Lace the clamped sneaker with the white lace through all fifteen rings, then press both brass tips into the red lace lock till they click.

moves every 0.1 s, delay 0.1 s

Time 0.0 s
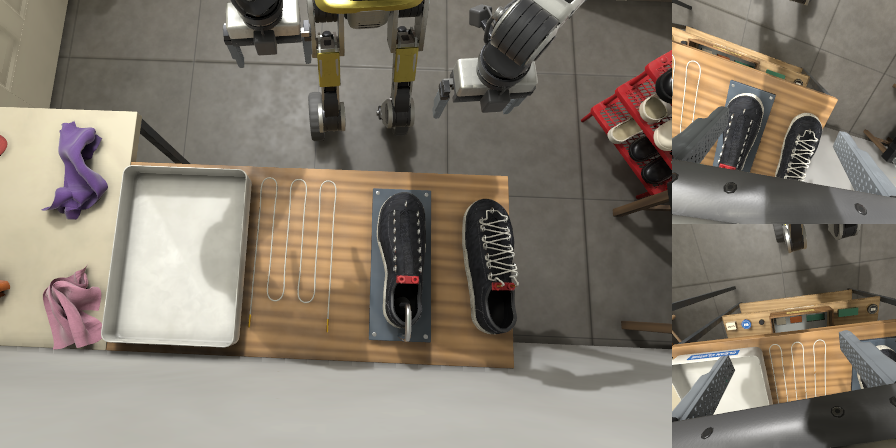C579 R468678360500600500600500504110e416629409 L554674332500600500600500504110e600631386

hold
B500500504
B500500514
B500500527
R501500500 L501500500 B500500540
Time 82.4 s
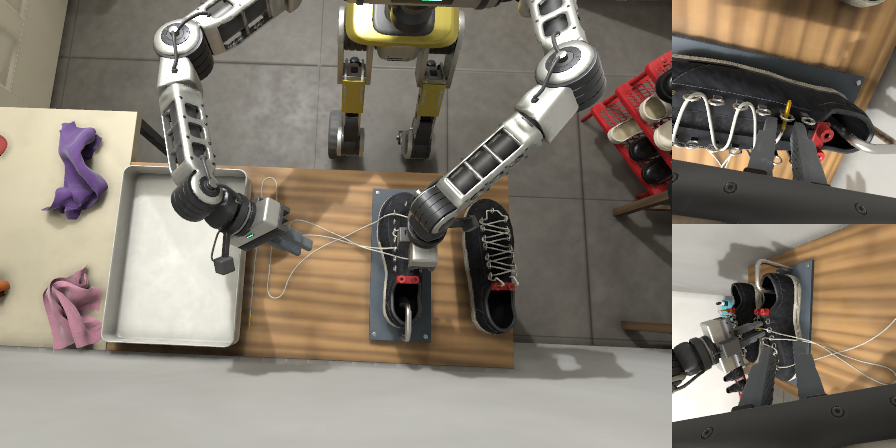C579 R480694276569567471428567481020e429671361 L534725272499596472493472404016e587653335

L500492503
L502488504
L513491502
L523497500
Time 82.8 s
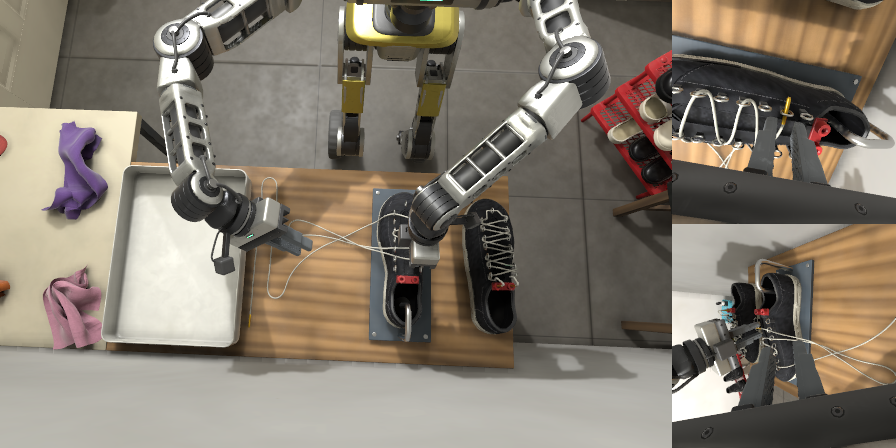C579 R480694276569567471428567481020e429671361 L535722273499596471493471404016e589650336

L517501499e512494503
hold
L499500500500500500500
L500500500
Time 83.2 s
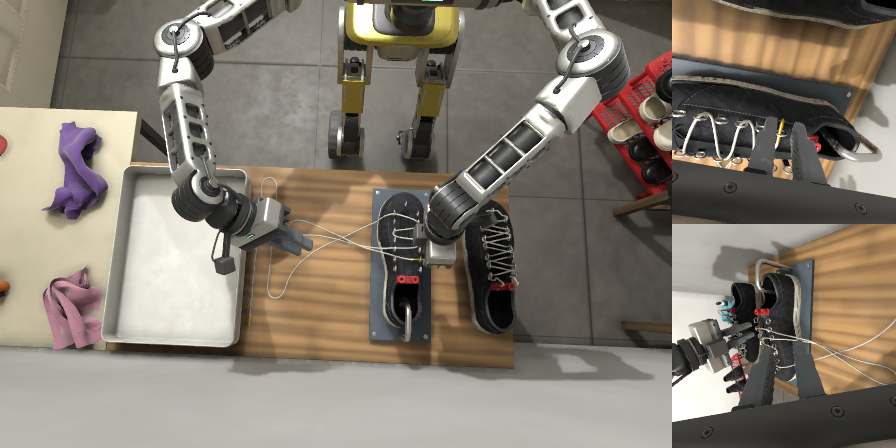C579 R480694276569567471428567481020e429671361 L541721273498596471493471404016e592649336

L501501500
L501505500
L501509499
L501511497
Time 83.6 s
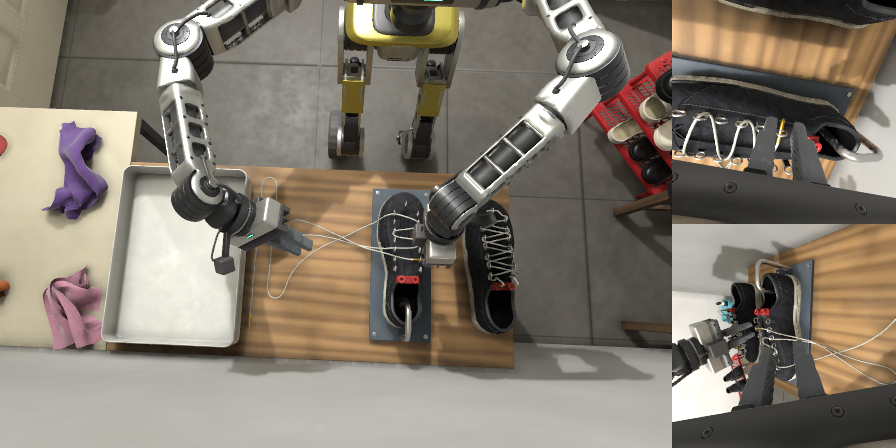C579 R480694276569567471428567481020e429671361 L541723273498596471493471404016e593650336

L500511497e501510496
hold
L500502499
hold
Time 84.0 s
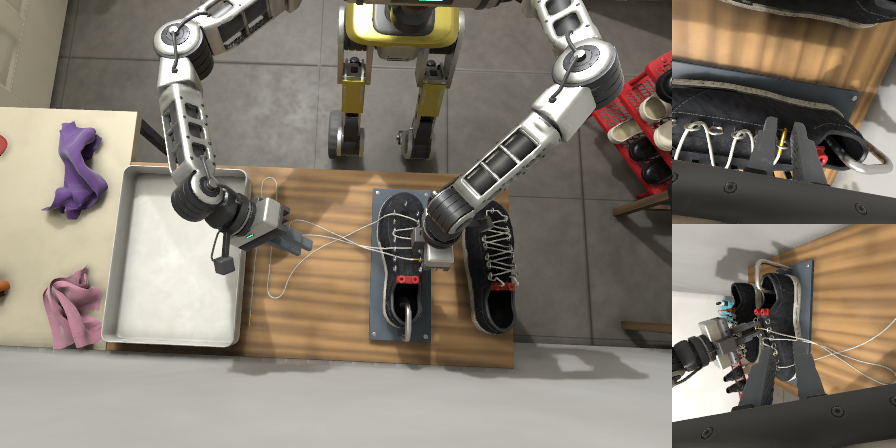C579 R480694276569567471428567481020e429671361 L542727272498596472494471404016e593652335

L500500501500500500484
hold
L500500500
hold
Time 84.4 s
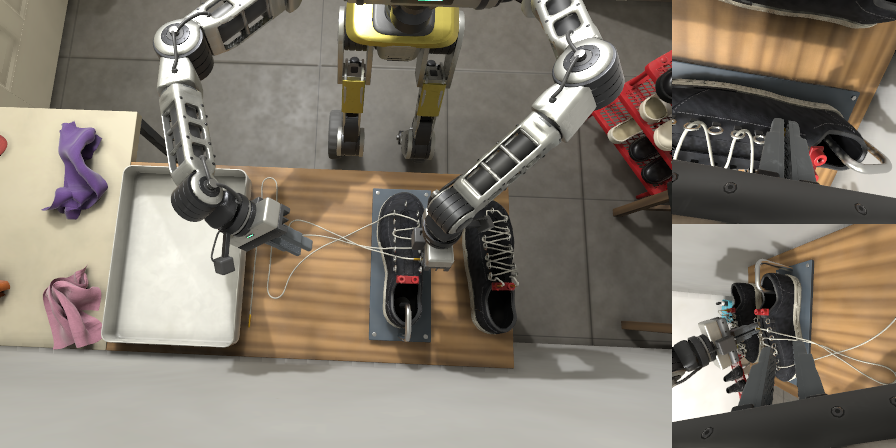C579 R480694276569567471428567481020e429671361 L542726272498596471494471404003e593652335

hold
hold
R519495501 L510498499
R539490502 L520495499
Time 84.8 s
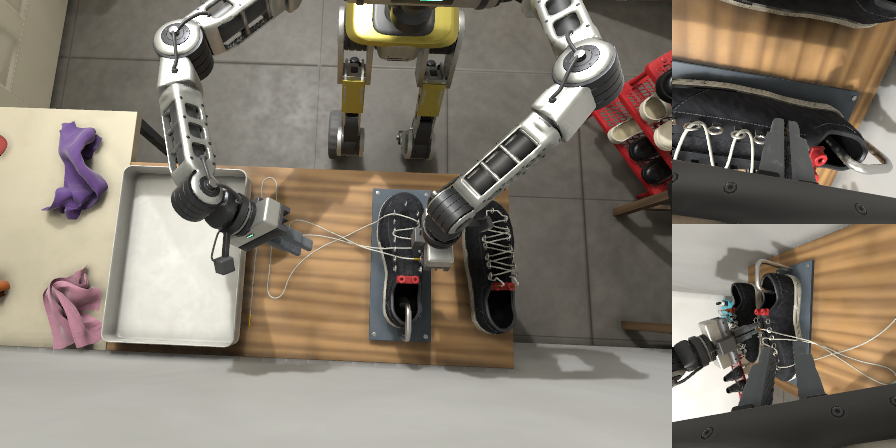C579 R483693276569567471428567481020e430671360 L543726272499596471493471404003e594652335

R550486503 L527487499
R552486503 L529479499499502500500e531495506
R552486503 L526473497494515501500
R553485503501501500500e523484486 L523472495489528503500
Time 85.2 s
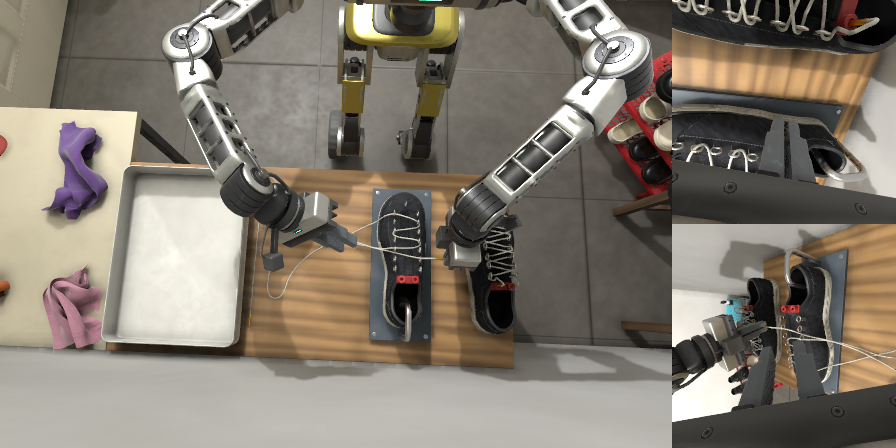C579 R506687276569567471428566481020e437667355 L555718271495595468485467407003e608649338

R553485503e526483486 L520470495487535504500
R553486503e528485487 L519469495486536503500
R552486502500500499500e530487487 L518469495485536503500
R552486502 L518468496485536504500
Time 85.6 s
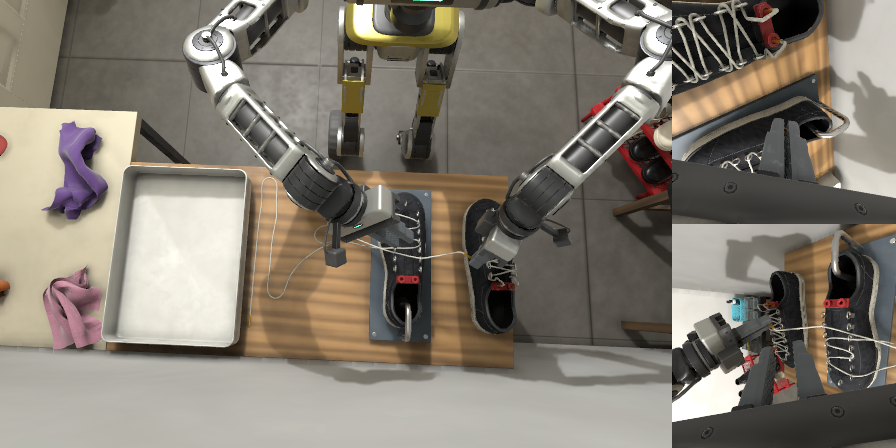C579 R529681277569567472428567483020e449660349 L563704268469585458443448436003e629651345

R553485503 L517468497485537504500
R553486503500501500500 L517468497485537503500
R552486503 L517468497485536503500
R552487502501500499500 L517469498485536503500
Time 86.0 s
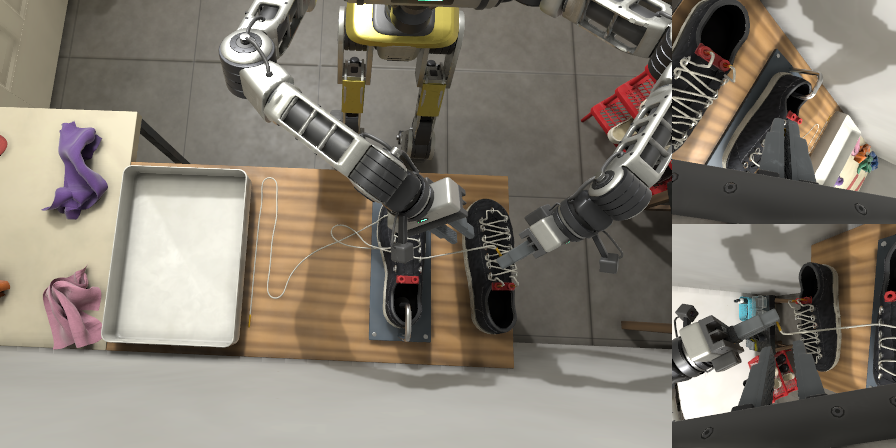C579 R553674278568567471428567483020e466654344 L571690267442574465425435487003e639660348

R549493500 L515471499486534502500
R544502497 L513475500488529502500
R534511494 L506485501493518502500
R524515494
